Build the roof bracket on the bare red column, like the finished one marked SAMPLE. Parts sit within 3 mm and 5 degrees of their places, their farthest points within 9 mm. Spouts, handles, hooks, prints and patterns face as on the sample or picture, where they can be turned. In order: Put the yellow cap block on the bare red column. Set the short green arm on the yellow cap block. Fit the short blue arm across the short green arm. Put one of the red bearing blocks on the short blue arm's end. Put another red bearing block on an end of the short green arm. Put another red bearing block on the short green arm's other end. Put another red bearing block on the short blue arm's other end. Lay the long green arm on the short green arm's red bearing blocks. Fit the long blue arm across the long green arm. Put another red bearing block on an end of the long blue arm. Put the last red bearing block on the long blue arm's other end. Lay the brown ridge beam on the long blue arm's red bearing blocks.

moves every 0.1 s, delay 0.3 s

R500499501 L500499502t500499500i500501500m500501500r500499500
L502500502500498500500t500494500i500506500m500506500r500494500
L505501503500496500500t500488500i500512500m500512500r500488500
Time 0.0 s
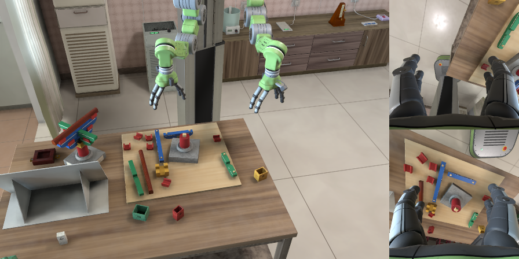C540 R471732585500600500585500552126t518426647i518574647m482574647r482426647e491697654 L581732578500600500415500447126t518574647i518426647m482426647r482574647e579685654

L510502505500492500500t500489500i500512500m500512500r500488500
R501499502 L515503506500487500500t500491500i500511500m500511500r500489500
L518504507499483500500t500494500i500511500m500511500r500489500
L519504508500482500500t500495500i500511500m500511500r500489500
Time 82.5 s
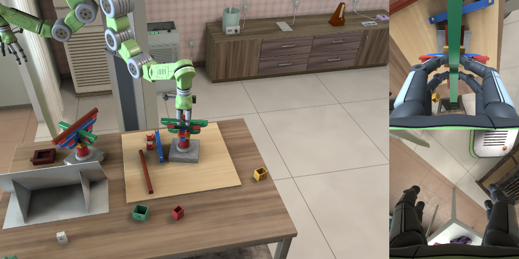C540 R260732685500600500580500439126t518426647i518574647m482574647r482426647e331697692 L490741557499600501510499600013t519514646i518485645m482486645r482514645e441702610

L499516501i500532483m500530484r500470484
hold
L499506501
L499502501
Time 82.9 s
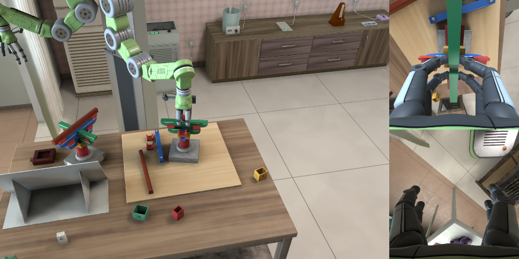C540 R259732686500600500580500439126t518426647i518574647m482574647r482426647e331697692 L490742558500600500510500600012t519513645i518485645m482486645r482514645e440703610

L500501500i500533482m500531483r500469483
hold
hold
Re500501500 L499501501t500483492i500525488m500524489r500476489e498497502
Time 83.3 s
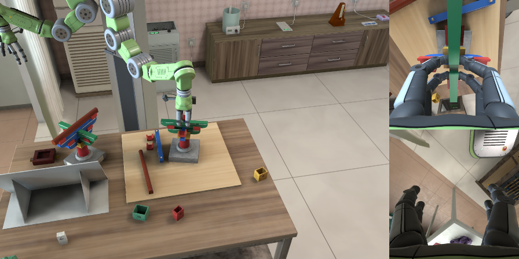C540 R260732685500600500580500439126t518426647i518574647m482574647r482426647e331697692 L490742558499600501510499600012t519513645i518485645m482486645r482514645e440703610

L499500501t500494498i500509497m500509497r500491497
Lt500501500i500499500m500499500r500501500
L500499501t500501500m500499500
L500493501t500501500i500499500m500499500r500501500
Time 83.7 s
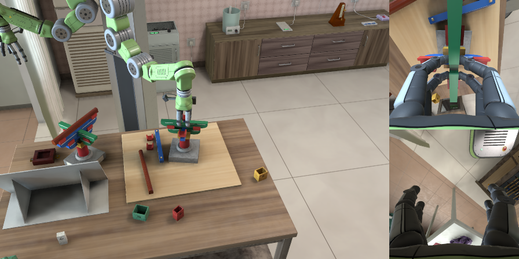C540 R260732685500600500580500439126t518426647i518574647m482574647r482426647e331697692 L490742558499600501510499600012t519514645i518485645m482486645r482514645e440702610

L499485501t500502500i500499500m500498500r500501500
L496473503500504500500t500506500i500495500m500494500r500505500
L493466505500508500500t500508500i500493500m500493500r500508500
L488473508499512500500t500506500m500495501r500506501
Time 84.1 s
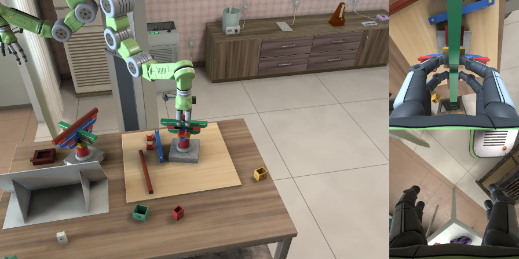C540 R260732685500600500580500439126t518426647i518574647m482574647r482426647e331697692 L490741558499600501510499600017t519516646i518483646m482483645r482517645e440701610

L484485510500516500500m500497501r500504501
L483495510500518500500
L483501509500518501500
L483504509500518501500
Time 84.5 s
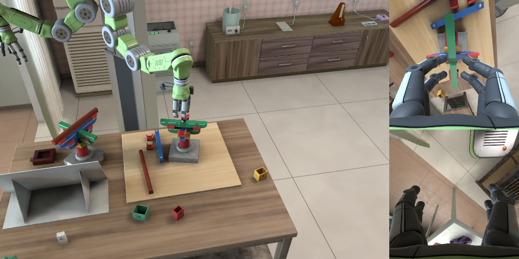C540 R260732685500600500580500439126t518426647i518574647m482574647r482426647e331697692 L487729559499600500521500598030t519523646i518477646m482477646r482523646e438693612

L483505510500518500500
L483505510500518500500
L483506510500518500500
L483506510500518500500
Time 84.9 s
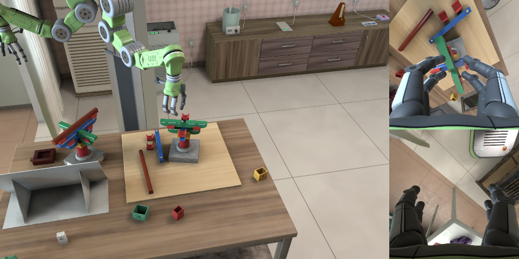C540 R260732685500600500580500439126t518426647i518574647m482574647r482426647e331697692 L479729563499600501547500588032t519524646i518476646m482476646r482524646e432692618

L483507510500518500500
L484510510500518501500
L484515510500518501500
L483524510500518500500
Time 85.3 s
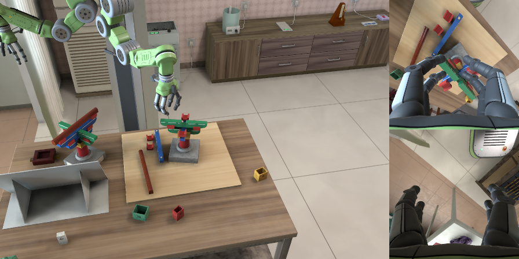C540 R260732685500600500580500439126t518426647i518574647m482574647r482426647e331697692 L471731568500600500569500572032t519524646i518476646m482476646r482524646e426693624

L484532509500517500500
L486541508500515500500
L488547507500513500500
L489550507500512500500e490517515
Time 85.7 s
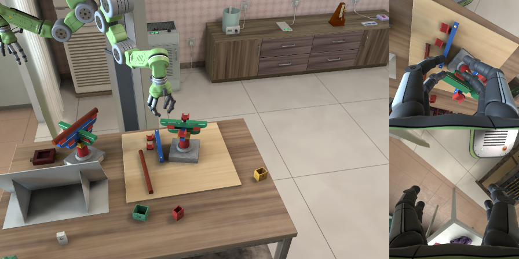C540 R260732685500600500580500439126t518426647i518574647m482574647r482426647e331697692 L464738572500600500587500550032t519524646i518476646m482476646r482524646e420697631

L490549506500511500500e491511514
L491544505499510500500e493510511
L494536504499508500500
L501521500499505500500
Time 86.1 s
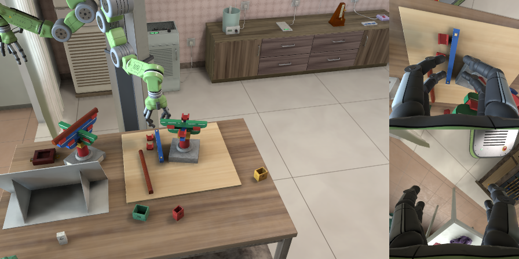C540 R260732685500600500580500439126t518426647i518574647m482574647r482426647e331697692 L458758575500600501595500530032t519524646i518476646m482476646r482524646e416705638

L507506496
L507500496500500500500
L504500498
hold
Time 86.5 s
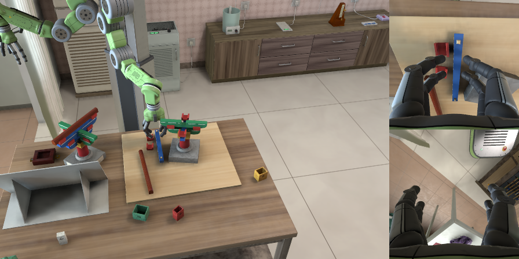C540 R260732685500600500580500439126t518426647i518574647m482574647r482426647e331697692 L456774576500600500598500519032t519524646i518476646m482476646r482524646e414709640

hold
hold
L500510500t500496500i500504500m500505500r500495500
L501519499t500490500i500510500m500511500r500489500
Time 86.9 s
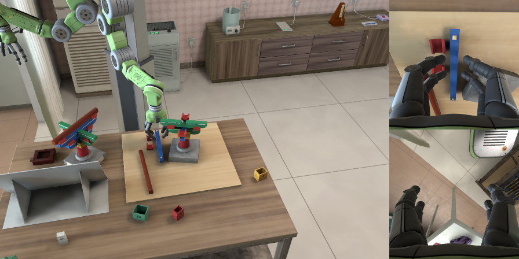C540 R260732685500600500580500439126t518426647i518574647m482574647r482426647e331697692 L458774575500600500598500518032t519524646i518476646m482476646r482524646e415709639

L501516499t500489500i500511500m500511500r500489500
L501509499t500498500i500504500m500504499r500496499
Lt500491497i500514495m500515494r500485494
L500503501t500484492i500524488m500525487r500475487
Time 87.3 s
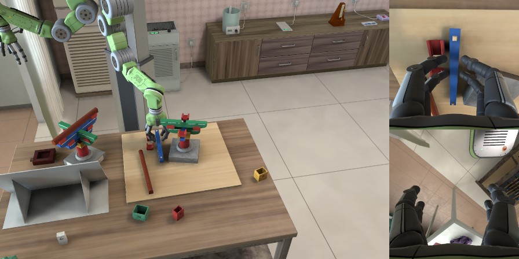C540 R260732685500600500580500439126t518426647i518574647m482574647r482426647e331697692 L458778575500600500598500519025t519520646i518479646m482480647r482520646e415710638

Lt500479490i500529485m500531484r500470484
Lt500479489i500529484m500531483r500469483
Li500530484m500531483
Lt500479489r500469483
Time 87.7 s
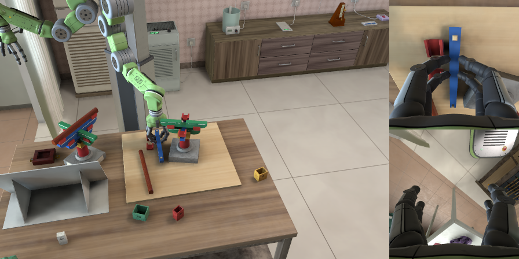C540 R260732685500600500580500439126t518426647i518574647m482574647r482426647e331697692 L458780574500600500598500518013t519514645i518485645m482486645r482514645e416711638

Li500530483m500532482
Li500531483r500468482
L501499501t500478489
L501493501m500533482
L499485500
L493475502
L488467504
L491458503
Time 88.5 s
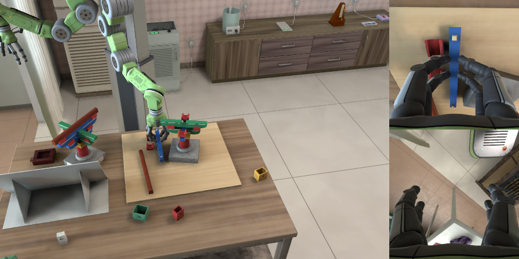C540 R260732685500600500580500439126t518426647i518574647m482574647r482426647e331697692 L458778574500600500598500519013t519514645i518486645m482486645r482514645e415711638

L497451501
L500449500
L501449500
L502449499
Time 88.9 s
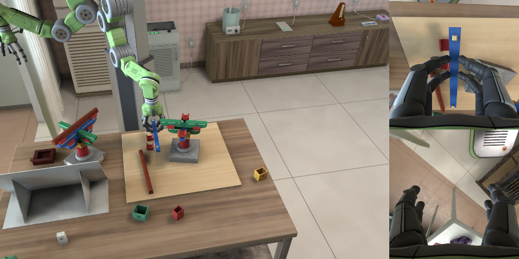C540 R260732685500600500580500439126t518426647i518574647m482574647r482426647e331697692 L454762575500600500598500519013t519514645i518486645m482486645r482514645e414707641

L504450498
L515459493501503500500t500479489m500532483r500469483e511480481
L527471486500505500500e518489472
L538484480500506500500e524494466
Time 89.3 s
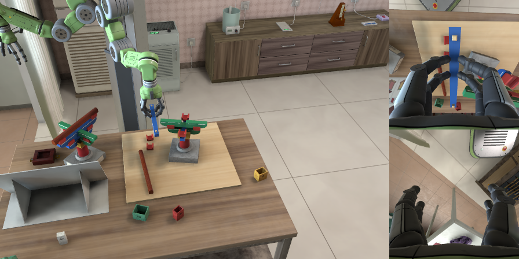C540 R260732685500600500580500439126t518426647i518574647m482574647r482426647e331697692 L454740575500600500598500519012t519514645i518486645m482486645r482514645e415698639

L545495478500508500500e528495466
L549498484500510500500e528495470
L549500492500511500500
L544503501499511499500
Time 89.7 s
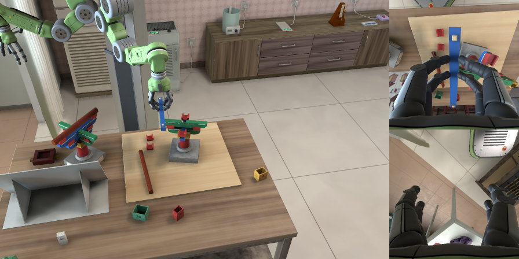C540 R260732685500600500580500439126t518426647i518574647m482574647r482426647e331697692 L467729569500600500599500511013t519514645i518486645m482486646r482514645e422692628

L536507507499509499500
L521510507499506499500
L507510503
L501506501
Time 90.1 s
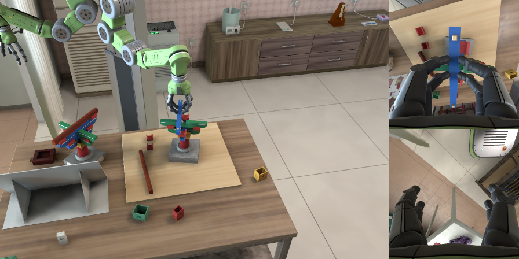C540 R260732685500600500580500439126t518426647i518574647m482574647r482426647e331697692 L485730565499600501600501497013t519514645i518486645m482486646r482514645e434690617

L500503500
hold
hold
L500504501
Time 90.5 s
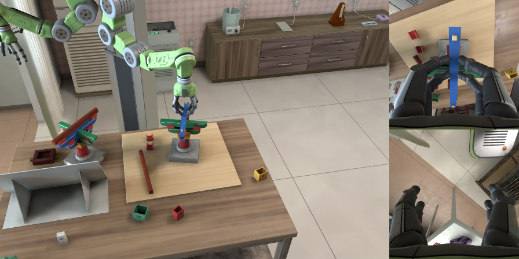C540 R260732685500600500580500439126t518426647i518574647m482574647r482426647e331697692 L491734567500600500600500491013t519514645i518486645m482486646r482514645e436692617

L500508501499501500500e497502503
L500510501
L499510501500500500500
L499510500
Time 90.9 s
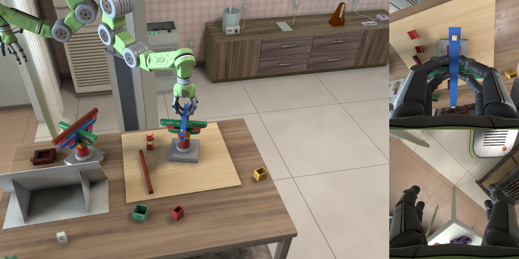C540 R260732685500600500580500439126t518426647i518574647m482574647r482426647e331697692 L491735567500600499600500491013t519514645i518486645m482486646r482514645e436693617

L499511500
L499514500t499479489m500533482
L499517500
L499520499i500532482m500533481r500468483
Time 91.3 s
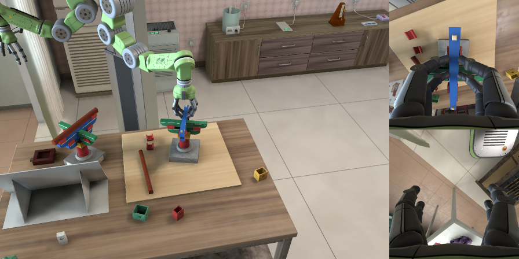C540 R260732685500600500580500439126t518426647i518574647m482574647r482426647e331697692 L491738567501600498600499491012t519514645i518485645m482486645r482514644e435694618

L499522499
L499522498
L499520498
L498514498503500502500
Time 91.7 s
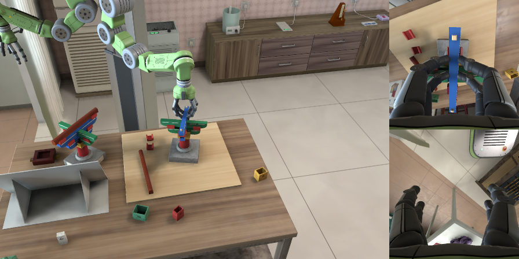C540 R259732686500600500580500439126t518426647i518574647m482574647r482426647e331697692 L491739568502600496600498491012t518513645i518485645m482485645r482513643e435696618

L498509497
L499508498
hold
L498509499
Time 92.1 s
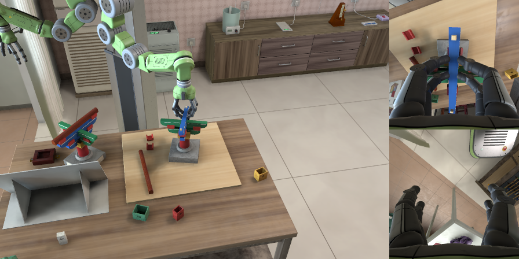C540 R259732686500600500580500439126t518426647i518574647m482574647r482426647e331697692 L491739567502600497600498491012t518513644i518485645m482485645r482512643e435696618

hold
L499508499
L499503499
L499497499502500501500
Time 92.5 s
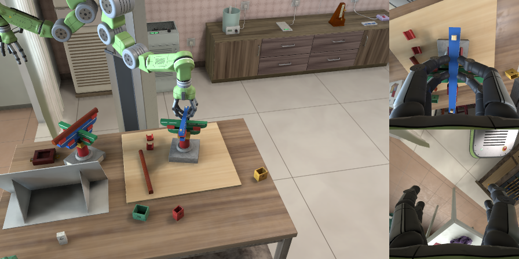C540 R259732685500600500580500439126t518426647i518574647m482574647r482426647e331697692 L491738567501600498600498491012t518513644i518485645m482484645r482512643e435695618

L499493498503500501500
L500491499505500502500
L501492500506500502500
L501496501506500502500
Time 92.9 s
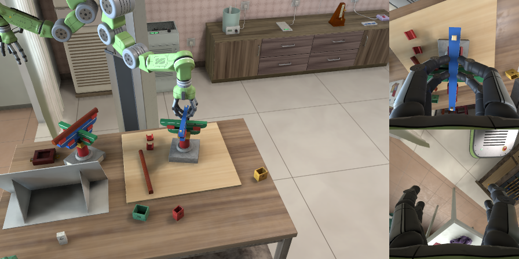C540 R260732685500600500580500439126t518426647i518574647m482574647r482426647e331697692 L490737567501600499600499491012t518513644i518485645m482484646r482512644e435695618

L501499500505499501500
L500499500503499501500
hold
hold
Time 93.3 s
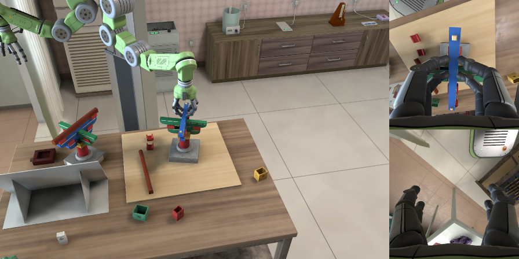C540 R260732685500600500580500439126t518426647i518574647m482574647r482426647e331697692 L491735567498600508600503492012t518513644i518485645m482484646r482512644e438690615

hold
hold
hold
L500500501
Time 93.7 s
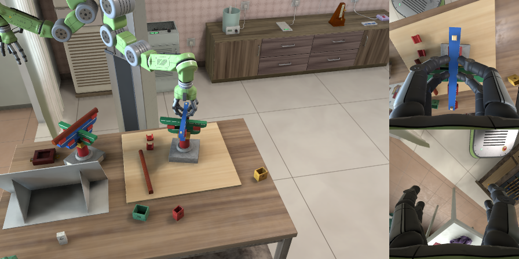C540 R260732685500600500580500439126t518426647i518574647m482574647r482426647e331697692 L491735567497599510600504492012t518513644i518485645m482484646r482512644e439689613

hold
hold
L500503502499500501500
L500506502498499501500
L500508501498499501500
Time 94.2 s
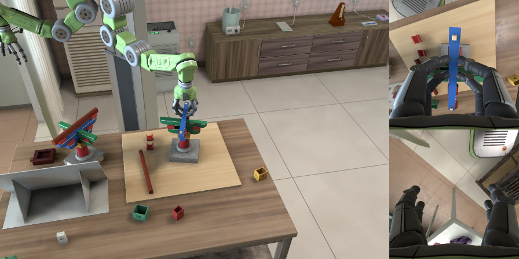C540 R260732685500600500580500439126t518426647i518574647m482574647r482426647e331697692 L491735567497599510600504492012t518513644i518485645m482484646r482512644e439689613

L500508501m500536480r500469482
L500510501
L500513501
L500516500m500536480r500471484
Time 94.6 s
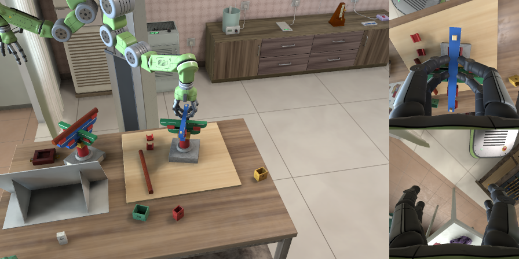C540 R260732685500600500580500439126t518426647i518574647m482574647r482426647e331697692 L491737567496600507600505493012t518513644i518485645m482484646r482512644e439690614

L500518499
L500521499
L501523499r500472486
L500523498
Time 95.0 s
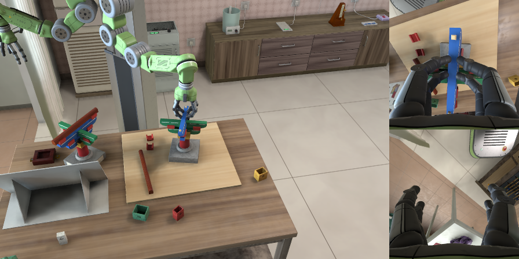C540 R259732686500600500580500439126t518426647i518574647m482574647r482426647e331697692 L491738567497600506600504493008t518511644i518487644m482482646r482511642e439692614

L500521498
L500516498
L500511498
L500510498
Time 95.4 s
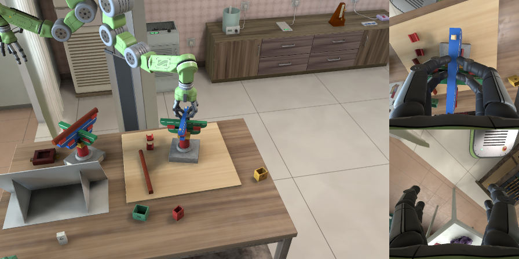C540 R259732686500600500580500439126t518426647i518574647m482574647r482426647e331697692 L491739568497600505600503493008t518511644i518487644m482482646r482511641e439693614

hold
L499510499
hold
Lt500486493i500524488m500529486r500478491
